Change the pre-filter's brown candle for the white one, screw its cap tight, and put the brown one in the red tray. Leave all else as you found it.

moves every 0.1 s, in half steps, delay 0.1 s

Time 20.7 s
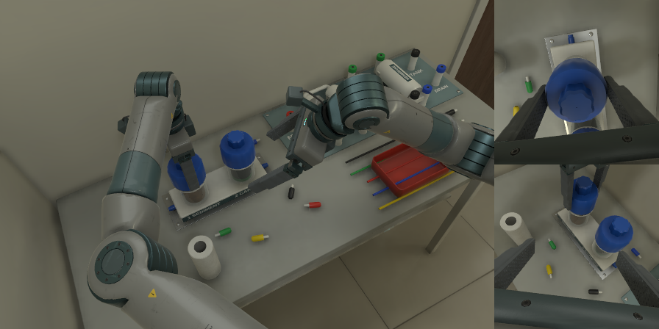C554 R496661367439577519529500596128e603662366 L450689382500600500440500580085e451629296

L504494496500358500500
L504494496500358500500e510516508
L504494496500360500500
L504492496500360500500
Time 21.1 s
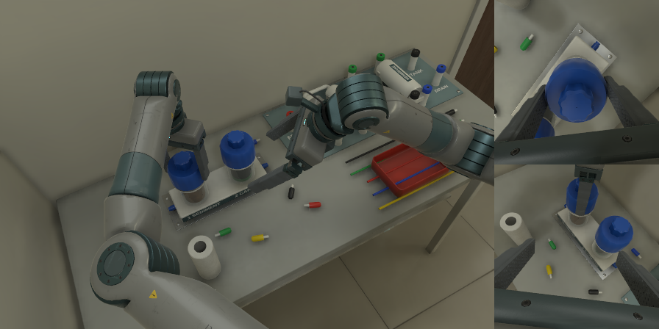C554 R496661367439577519529500596128e603662366 L450689382500600500400500509085e452632297

L504492496500360500500
L506492496500360500500
L506492496500360500500
L506492496500360500500
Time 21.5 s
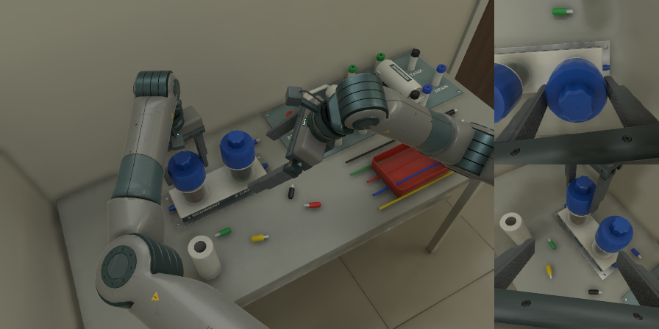C554 R496661367439577519529500596128e603662366 L450688382500600500426500432085e453634297

L506492496500358500500
L506490496500358500500
L506490498500358500500e515518513
L506490498500360500500
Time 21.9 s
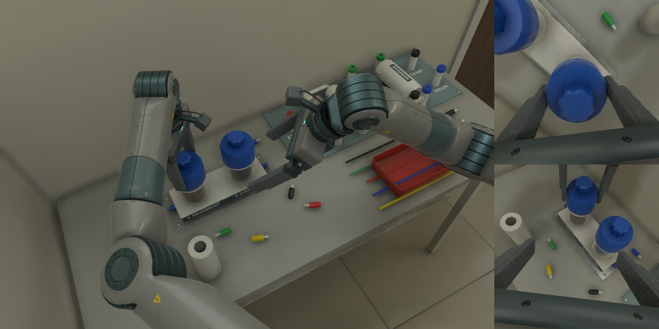C554 R496661367439577519529500596128e603662366 L450688382500600500501500400085e454636297

L506490498500360500500
L506490498500360500500
L506490498500360500500
L506490500500368500500
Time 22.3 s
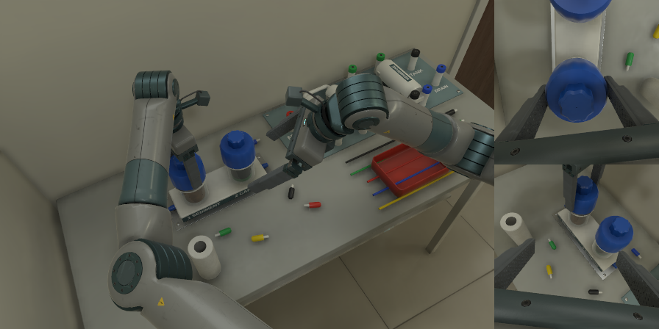C554 R496661367439577519529500596128e603662366 L450688381500600500575500434085e455639298

L506490500500406500500
L506490500500450500500
hold
hold
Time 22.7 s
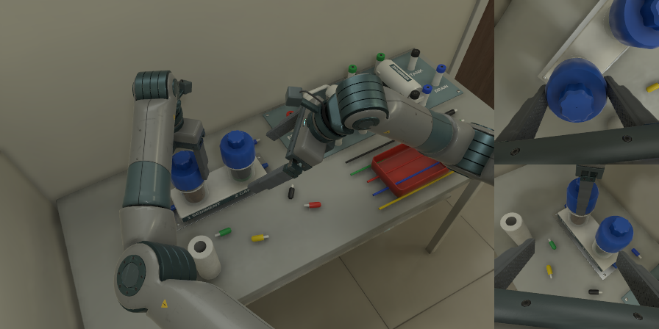C554 R496661367439577519529500596128e603662366 L450688381500600500598500479085e456641298

hold
hold
L506490500500500500515
hold
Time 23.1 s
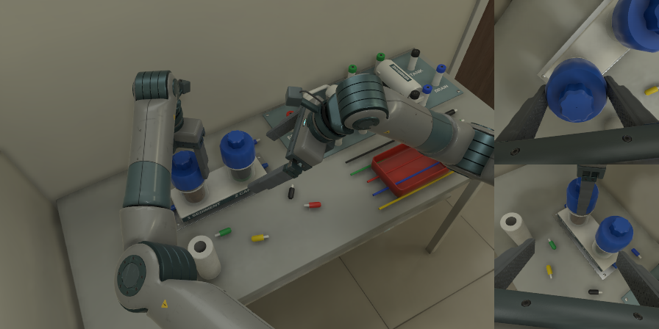C554 R496661367439577519529500596128e604662366 L450688382500600500598500480100e456641299

L504494498
hold
L500500498500526502500
L502498498500570502500
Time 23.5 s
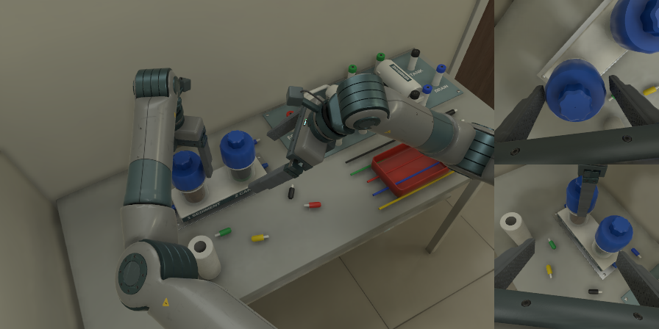C554 R496661367439577519529500596128e604662366 L450687382500600500597500477100e456640299

L502498498500610500500
L504498498500632500500
L502498498500638500500
L502498498500640500500
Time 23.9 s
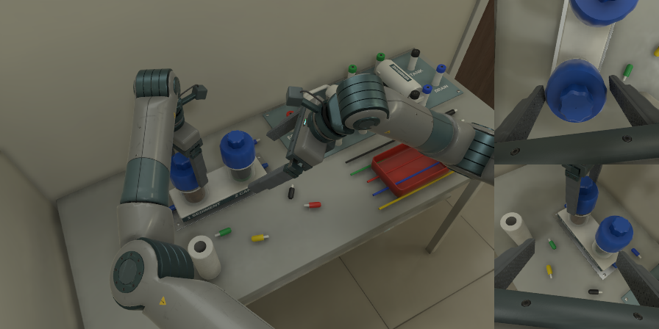C554 R496661367438577519529500596128e603662366 L450688382500600500559500420100e455637298

L502496498500640500500
L502498498500642500500
L504498498500642500500
L502498498500642500500
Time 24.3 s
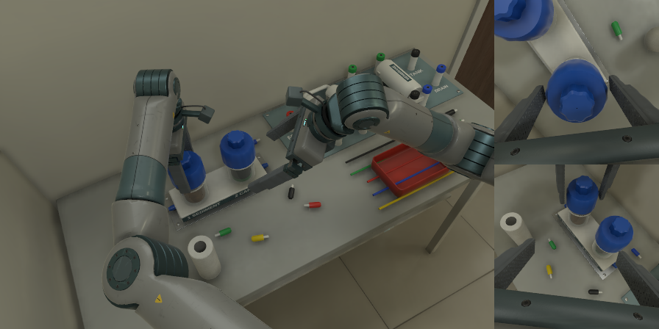C554 R496661367438577519529500596128e603662366 L450688382500600500480500402100e453634298

L502498498500640500500
L502498498500640500500
L502498498500640500500
L504498498500642500500
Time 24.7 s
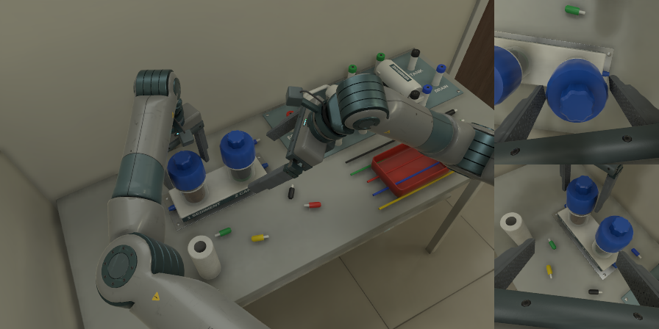C554 R496661367438577519529500596128e603662366 L450688381500600500414499449100e452632297

L504498498500642500500
L504498500500642498500
L502498498500640500500
L502498498500640500500e504498506
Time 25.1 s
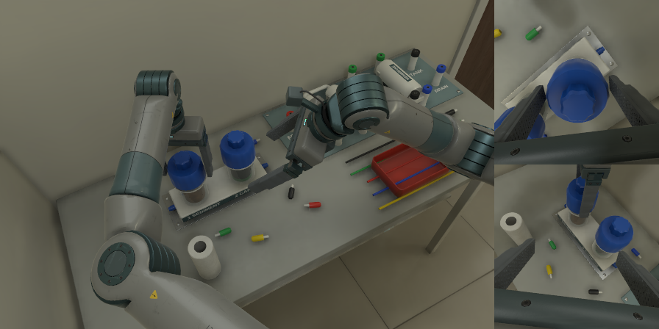C554 R496661367438577519529500596128e603662366 L450688382500600500405500530100e452630297

L502498498500640500500
L504498498500642500500
L504498498500642500500
L502498498500640500500
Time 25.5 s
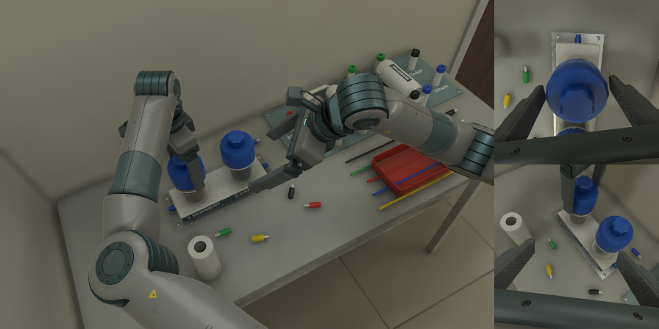C554 R496661367438577519529500596128e603662366 L450688382500600500458500591100e451629296

L502498498500616500500
L502496498500572500500
hold
hold
